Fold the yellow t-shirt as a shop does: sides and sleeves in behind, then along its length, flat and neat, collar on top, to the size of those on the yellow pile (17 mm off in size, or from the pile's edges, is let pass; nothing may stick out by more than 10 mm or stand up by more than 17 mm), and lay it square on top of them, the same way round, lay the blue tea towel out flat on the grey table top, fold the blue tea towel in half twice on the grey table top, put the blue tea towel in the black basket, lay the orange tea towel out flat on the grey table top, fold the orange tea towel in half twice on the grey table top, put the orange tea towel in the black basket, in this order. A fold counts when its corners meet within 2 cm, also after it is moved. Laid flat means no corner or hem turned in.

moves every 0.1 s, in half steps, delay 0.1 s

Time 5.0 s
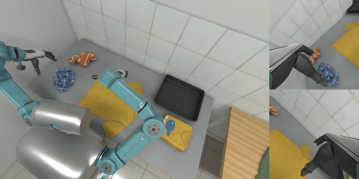C562 R486660346500600500544500590096t515488623i521606624m504606625e529635279 L382647361500600500456500410096t515512623i521394624m504394625e321652342

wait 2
R500502500
Re500496498 L500502500e496498497
Re501492496 Le493496495
R500500500e501490496 Le491494495
Re503492496 Le491492493
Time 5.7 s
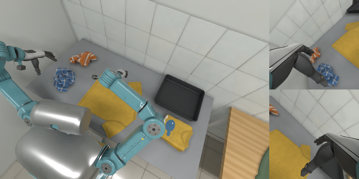C562 R486660346500600500544500590096t515488623i521606624m504606625e529634279 L382647361500600500456500410096t515512623i521394624m504394625e321651341

Re503490496 L502502502e489492492
Re501486494 Le489490490
R500502500e501484494 Le488488488
Re501484494 Le486488488
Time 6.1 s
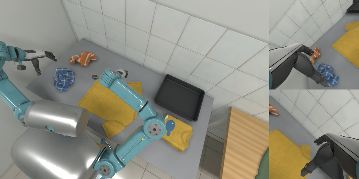C562 R486660346500600500544500590096t515488623i521606624m504606625e529632278 L382648361500600500456500410096t515512623i521394624m504394625e318649339

Re501480494 Le484486485
Re501478492 Le484484485
Re499478492 Le484482484
Re499480494 Le484482484
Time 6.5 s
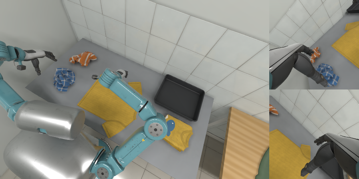C562 R486660346500600500544500590096t515488623i521606624m504606625e529627276 L382647361500600500456500410096t515512623i521394624m504394625e315646337

Re499478494 Le484482484
Re499476494 Le484480484
Re499476494 Le485478482
Re499476494 Le485478482
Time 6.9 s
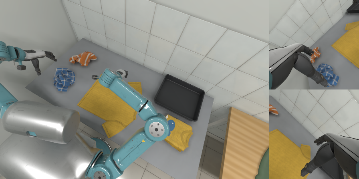C562 R486660346500600500544500590096t515488623i521606624m504606625e529623275 L382648361500600500456500410096t515512623i521394624m504394625e312642333

Re499476494 Le485478482
Re497476493 Le485476482
Re497478495 Le486478484
Re497478495 Le488476484
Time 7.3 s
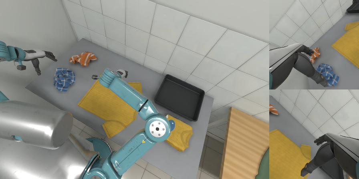C562 R486660346500600500544500590096t515488623i521606624m504606625e529617273 L382648361500600500456500410096t515512623i521394624m504394625e309637329

Re497478495 Le488476484
Re497478495 Le488478484
Re497480495 Le490478486
Re496482497 Le492480489
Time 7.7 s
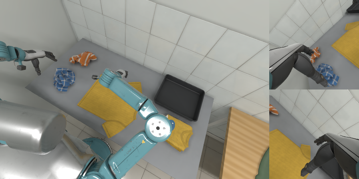C562 R486660346500600500544500590096t515488623i521606624m504606625e528613272 L382648361500600500456500410096t515512623i521394624m504394625e307632326

Re496482497 Le492480489
Re496482497 Le492478489
Re496482497 Le492476489
Re496480497 Le492474487
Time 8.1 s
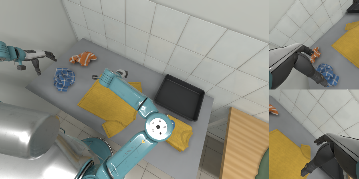C562 R486660346500600500544500590096t515488623i521606624m504606625e527609271 L382648361500600500456500410096t515512623i521394624m504394625e305627324

Re496480497 Le492474489
Re496480497 Le492474489
Re494478497 Le492472489
R500500500e494478499 L498500500e492470489
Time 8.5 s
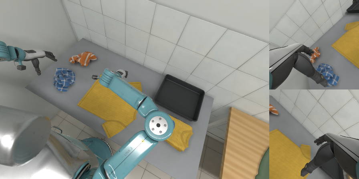C562 R486660346500600500544500590096t515488623i521606624m504606625e526605271 L382648361500600500456500410096t515512623i521394624m504394625e303621321

Re494478499 Le494468489
Re494478499 Le494464489
R500500498e494478499 Le495464491
Re494480499 L500500500e495470493
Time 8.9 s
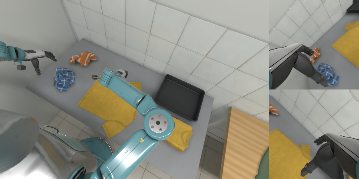C562 R486660346500600500544500590096t515488623i521606624m504606625e525600271 L382648361500600500456500410096t515512623i521394624m504394625e302614319

Re496484499 Le497476493
Re496488499 L500498500e499480496
Re496490499 Le499482496
R500498500
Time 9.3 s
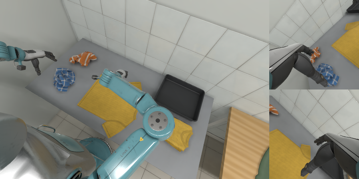C562 R486660346500600500544500590096t515488623i521606624m504606625e524596271 L382648361500600500456500410096t515512623i521394624m504394625e301609317

Re498492500 Le498488498
hold
hold
hold
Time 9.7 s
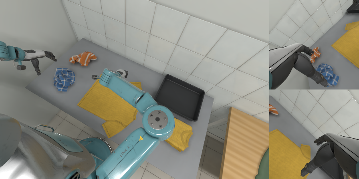C562 R486660346500600500544500590096t515488623i521606624m504606625e524595271 L382647361500600500456500410096t515512623i521394624m504394625e301606317

hold
hold
hold
R499504496t500505501i500495501m500495500 L502504500t500496501i500505501m500505500
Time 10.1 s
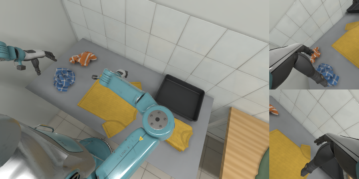C562 R486660346500600500544500590096t515488623i521606624m504606625e524595271 L382648361500600500456500410096t515512623i521394624m504394625e301606317

R499514490t500510501i500490501m500489500 L506514501t500490501i500510501m500511500
R499530478t500511501i500488501m500488500 L512530502t500489501i500512501m500512500
R499542465t500513500i500488500m500488500 L520546501t500487500i500512500m500512500
R497556453t500512500i500489500m500488500e516520488 L526562500t500488500i500511500m500512500e519490525
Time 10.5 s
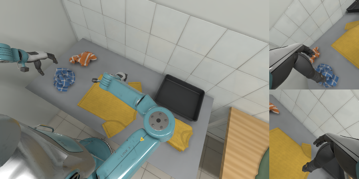C562 R486664343500600500544500590081t515498624i521594626m504595625e525596270 L384652361500600500456500410082t515502624i521406626m504405625e302606318

R496566443t500512500i500489500m500488500e514526488 L529570498t500488500i500511500m500512500e524492528
R493568438t500513500i500489500m500488500e516532486 L531572494t500487500i500511500m500512500
R493568436t500512500i500488500m500488500e516538486 L532576491t500488500i500512500m500512500
R491564436t500506500i500493500m500493500e514540486 L534574489t500490500i500510500m500510500
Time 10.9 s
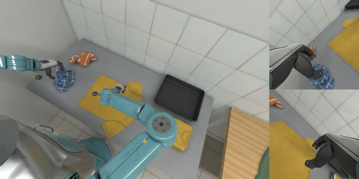C562 R485678330500600500544500590052t515513624i521580626m504581625e528602267 L390667360500600500456500410053t515487624i521420626m504419625e307605324

R489564436t500508499i500494499m500497499e512540488 L534572487t500493499i500506499m500503499
R488560433t500499500i500498500m500498500e508542489 L535572485t500501500i500502500m500501500
R488560433t500503500i500498500m500497500e508544489 L535572483t500499500i500501500m500502500
R486556433t501509499i500493499m500496500e505544491 L535570481t501489498i500508498m500505499
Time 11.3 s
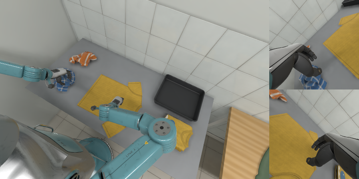C562 R483692316500600500544500590040t515519624i521574625m504575625e531611264 L397683357500600500456500410039t515480624i521427625m504425625e316608333

R484554431t502524494i500484496m500492498e501546490 L536570477t500499500i500501500m500501500
R482552429t500501500i500499500m500499500e499548490 L533568468t500493499i500504499m500502499
R481550426t499493501i500506501e501562480 L530568458t499504501i500496501m500499501
R481548426e500572472 L530568450
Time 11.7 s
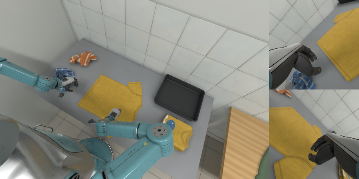C562 R480702304500600500544500590017t516534621i521563623m504569624e531621262 L404696353500600500456500410031t516476624i521431625m504428625e328615340

R481546426e499574464 L528564446
R480540432e497568463 L524556447
R482530443e495558463 L519546452t500501500
R487520462e498542469 L513530468
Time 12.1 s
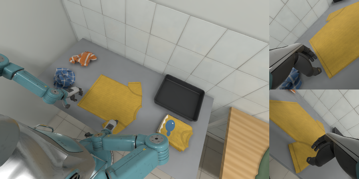C562 R475712287500600500544500590035t515522624i521572625m504572625e531636255 L410711340500600500456500410035t515478624i521428625m504428625e339626343

R493512479e499526478 L507516483
Re500512488 L503508492
hold
hold
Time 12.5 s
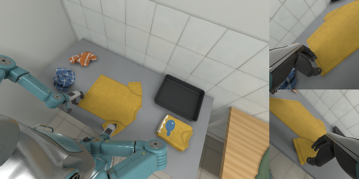C562 R474714282500600500544500590035t515522624i521572625m504572625e531642250 L412714337500600500456500410035t515478624i521428625m504428625e343631343

R500500500
L500500500
R500504500 L500504500
R500510500 L500510500
R500512500 L500512500
R500512500 L500512500
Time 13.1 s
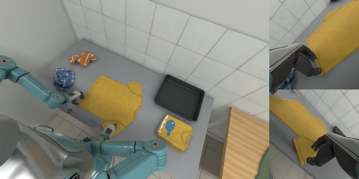C562 R474715283500600500544500590035t515522624i521572625m504572625e531643250 L412715337500600500456500410035t515478624i521428625m504428625e343631343

R500512500 L500510500
R500512500 L500510500
R500510500 L500512500
R500510500 L500512500
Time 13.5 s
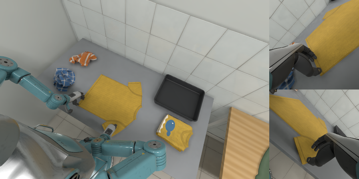C562 R474718283500600500544500590035t515522624i521572625m504572625e530644250 L412718337500600500456500410035t515478624i521428625m504428625e344633342

R500512500 L500512500
R500512500 L500512500
R500512500 L500512500
R500512500 L500510500
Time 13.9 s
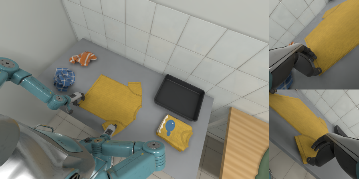C562 R474720283500600500544500590035t515522624i521572625m504572625e530645249 L412720337500600500456500410035t515478624i521428625m504428625e344634342

R500510500 L500510500
R498508500 L500508500
R498506500 L500506500
R500506500 L500506500
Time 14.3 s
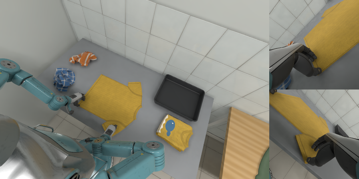C562 R474723283500600500544500590035t515522624i521572625m504572625e529647249 L412723337500600500456500410035t515478624i521428625m504428625e345636341

R500506500e500508488 L500508500
R500506500e500512484 L500508500
R502508500 L500506500
R502508500 L500508500
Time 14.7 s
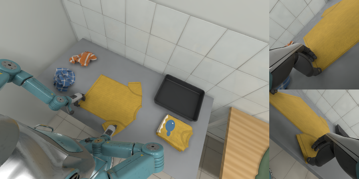C562 R473724283500600500544500590035t515522624i521572625m504572625e529648247 L412724337500600500456500410035t515478624i521428625m504428625e345637341

R500500500 L500500500
Rt500500501i500500501m500501501
Li500499500m500499500
hold
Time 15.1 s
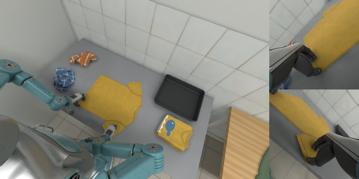C562 R473724283500600500544500590036t515521624i521572625m504572625e529648247 L412724337500600500456500410035t515478624i521428625m504428625e345637341

Rm500501500
hold
Rt501499500 L500502500
R502504498m500501500 Li500499501
L500504500
Lm500499501
R500504500i500501499 L500506500
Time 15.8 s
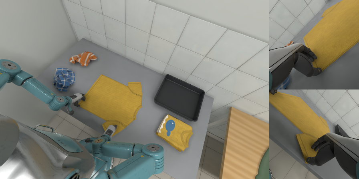C562 R473724283500600500544500590035t515521625i521572626m504572625e529648247 L412724337500600500456500410035t515478624i521428625m504428625e345637341

R500506500
hold
Li501498500
Rt500499499
Li501497500
hold
Rt500503501i500498501m500497501 Lt500496500i500503500m500503500
R502504502t500503501i500497501m500496501 L500506502t500495500i500504500m500505500
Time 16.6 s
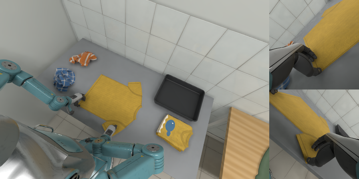C562 R473724283500600500544500590036t515521624i521572625m504572625e529648247 L412724337500600501456501410035t515478624i522428625m504428625e345637341

R503506505i500497500m500496500 L501504504i500505500
R503506505t500505500i500495500m500495500 L501506504t500496500i500505500m500505500
R503506505t500505500i500495500m500495500 L503506505t500496500i500504500m500505500
R505506507t500506500m500495500 L501506504i500504500
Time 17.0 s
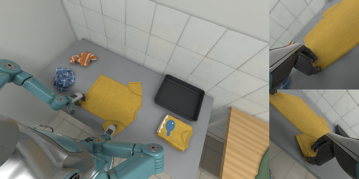C562 R474724283500600500544500590029t515524625i521568625m504567625e529648247 L412724338500600501456501410024t515473624i521433625m504434625e345637341

R505504507t500505500i500495500m500495500 L501506504t500496500i500504500m500504500
R503504505t500506500i500495500m500495500 L501504504t500496500i500504500m500504500
R503506505t500506500i500495500m500495500 L503506507t500496500i500504500m500504500
R505506507t500505500i500495500m500495500 L503506507t500496500i500504500m500504500
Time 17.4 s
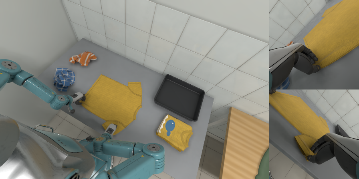C562 R474724285500600500544500590017t515529625i521562625m504561625e529648247 L413724339500600500456500410015t515469624i521438625m504439625e345636341

R505504507t500506500i500495500m500495500 L501504504t500496500i500503501m500503501
Rt500506500i500495500m500495500 Lt500496500i500503501m500503501
Rt500506500i500495500m500495500 L500506500t500495500i500504500m500504500
Rt500506500i500494500m500495500 Lt500495500i500505500m500505500
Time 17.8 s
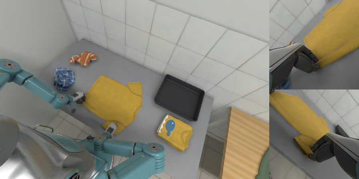C562 R475724286500600500544500590005t515535625i521556626m504555626e530647247 L413724340500600500456500410007t515465625i521443626m504444625e345636342

Rt500507500i500494500m500495500 Lt500494500i500506500m500505500
R500506500t500508500i500494499m500494500 Lt500494499i500505500m500505500
Rt501507499m500498499 Lt500492500i500507499m500505500
Rt502522492i499486495m500492496 Lt500497499i500504499m500506500
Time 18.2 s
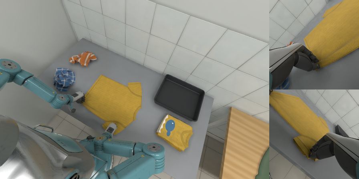C562 R475723286500600500544500590000t514538626i521552626m504551627e530647247 L414724340500600501456501410001t515464626i521447626m504448626e346636342

Rt505536483i497477489m501487493 Lt501486496i499509497m500504498
Rt506544476i496472485m501485491 Lt502471488i497519492m500509495
Rt506543477m502486492 Lt505458478i496527486m501512492
Lt505456476i496528485m501513492
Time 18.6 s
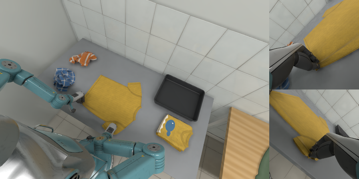C562 R475724286500600500544500590000t514540626i522550626m504550626e530647247 L414724340500600500456500410000t516463626i522450626m503450625e346636342

Li495527485
hold
Li496528485
R502506500 L498506502t505457477m500511494
R504502501
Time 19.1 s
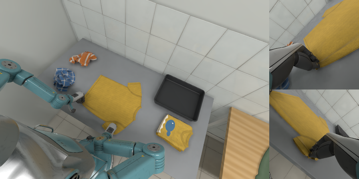C562 R475724286500600500544500590000t514540626i522550626m504550626e530647247 L414724340500600500456500410000t516462626i522449626m505452624e346636342

R505498505498500500500 L500504502498500502500
R506490511496500501500 L499502504495500503500
R508480515493500503500 L501500506493500503500
R509472520491500505500 L501496506491500505500
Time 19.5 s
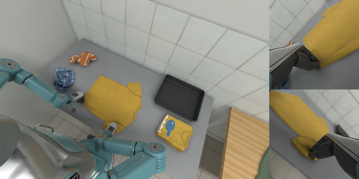C562 R476722287499600498544502590000t514540626i522550626m504550626e530646247 L414724340499600498456498410000t516462626i522449626m505453624e346636342

R511470522489500504500 L501494506489500506500
R511468524489500504500 L503492508489500506500
R512470526489500504500e510464514 L505492509489500504500
R512472526489500506500e510462512 L505492507491500505500
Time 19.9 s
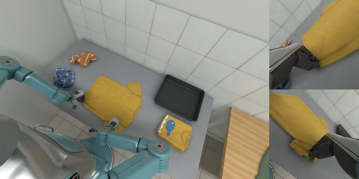C562 R478716291496599490544511589000t514540626i522550626m504550626e533640249 L414722341495599490456489411000t516462626i522449626m505452624e346633343

R514474526489500506500e509466509 L505492507491500505500
R514476526489500504500e509470507 L505492509489500506500
R514476526489500504500e505472509 L504492511487500506500
R514476528489500504500e504470511 L503492508487500506500
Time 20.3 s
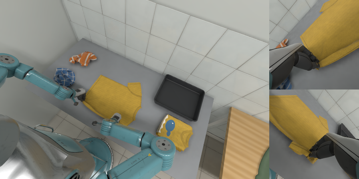C562 R481710297492598482543519588000t514540626i522551626m504550626e535633251 L415721342491598482456480412000t516462626i522449626m505452624e348629344

R516478531489500506500 L503494508489500504500
R516478531489500506500 L505494509489500504500
R516480529489500506500 L506492511489500506500
R516480531489500506500 L506492511489500506500
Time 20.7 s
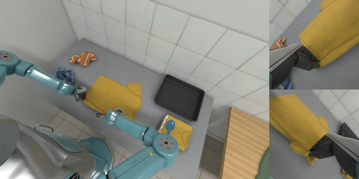C562 R484705303487596474542529586000t514541626i522551626m504550626e536627253 L415719344487596474457471414000t516462626i522449626m505452624e350626345

R516482531487500504500 L504492511489500506500
R515482533487500504500 L504494511487500506500
R514484530489500504500 L504494511489500504500e518486505
R513488524491500505500 L505494509491500505500
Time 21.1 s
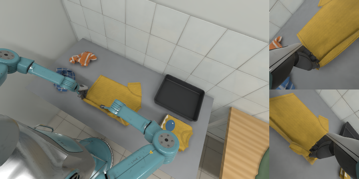C562 R487701308484593467541537583000t514541625i522551626m504550626e535623256 L416718346483593467459463417000t516462626i522449626m505452624e352624346

R512492518495500503500 L503496507493500503500
R506494511498500502500 L503498505496500501500
R503496507
R500500502498500500500
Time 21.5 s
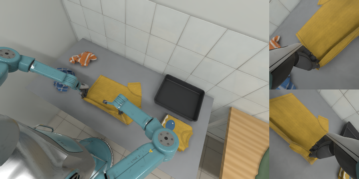C562 R489699312482591463540542582000t514541625i522551626m504550626e534622258 L417717347481591462460458419000t516462626i522449626m505452624e355622347

hold
hold
R502500500
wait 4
R502502502 L500500502498500502500
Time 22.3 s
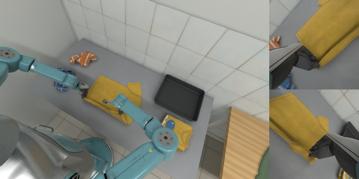C562 R489699313482591462540542581000t514541625i522551626m504550626e534621258 L417717347481591462460458419000t516462626i522449626m505452624e355622347

R503502507498500502500
R506504513 L503500505495500503500
R509508520495500503500 L503502507491500505500
R512512526493500503500 L504502511487498506500
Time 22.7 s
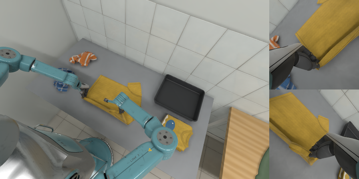C562 R490700315481590461540544581000t514541625i522551626m504550626e533622259 L417717348480589459460455420000t516462626i522449626m505452624e356622347

R514514530493500503500e484502524 L504502511485498508500
R515516533493500505500 L506502511485500508500
R516516531491500505500 L506504511487500508500
R516518531491500505500 L506504511487500508500
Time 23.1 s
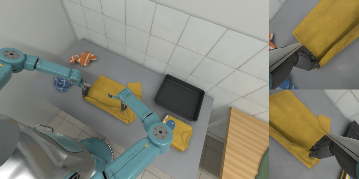C562 R493703321478587456538550578000t514541625i522551626m504550626e530623263 L418717350475583450464444425000t516462626i522449626m505452624e360623347

R516520531493500503500 L505504509485500508500
R514522528493500503500 L504504511485500508500
R514520528493500503500 L504504511485500506500
R514522528493500503500 L505506509485500506500
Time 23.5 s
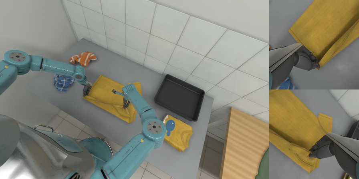C562 R496707327475583451537555575000t514541625i522551626m504550626e526626268 L419717352471575441467434432000t516462626i522449626m505452624e365625347

R514524528493500503500 L504506511487500508500
R514526526493500503500 L504506511487500508500
R514526526493500503500 L505508509487500506500
R514528526494500501500 L505510509487500506500
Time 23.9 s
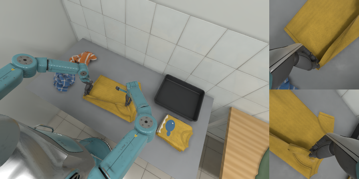C562 R499712333473580446535560572000t514541625i522551626m504550626e518631274 L420718353467567434471426440000t516462626i522449626m505453624e371629345

R512530526496500501500 L505510509487500506500
R513526524496500501500 L505508509489500506500
R510522516496500501500 L503506507491502505500
R507514509 L502504502493500503500
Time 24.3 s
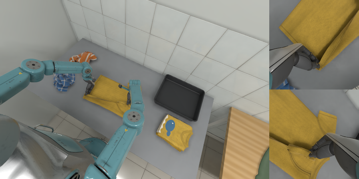C562 R501718338472577443534564569000t514541625i522551626m504550626e506636280 L421720355464559428474419447000t516462626i522449626m505453624e378634342

R505508507 L502504502
hold
L500500500
hold
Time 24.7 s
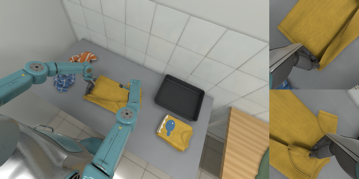C562 R502719339471577443534564569000t514541625i522551626m504550626e499638284 L421720355464557426475418448000t516462626i522448626m505453624e382636341

hold
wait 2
L501500504
L503500507
L505500509500502500500
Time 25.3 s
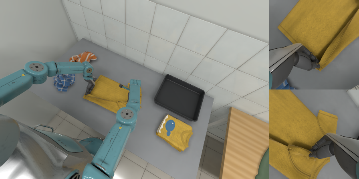C562 R502719339472577443534564569000t514541625i522551626m504550626e499638283 L421720356464558427475418448000t516462626i522448626m505453624e382636341

L504500511
L503500508502500498500
L503500507
hold
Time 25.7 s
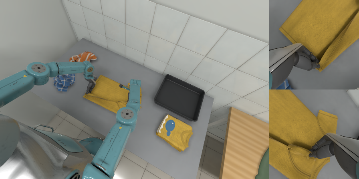C562 R502719339472577443534564569000t514541625i522551626m504550626e499638283 L422720358464558427474419448000t516462626i522448626m505453624e384637340

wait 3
Rt506541478 Lt505458478i496528485
Rt504529486i497483491m501494495 L500498502t503470485i497518491m500503496
R500498500t502504496i499502498m500508499 L500496502t501493496i499499498m500490500
Rt501486499i499515500m500516500 L500496500t499511499i499485500m500480502
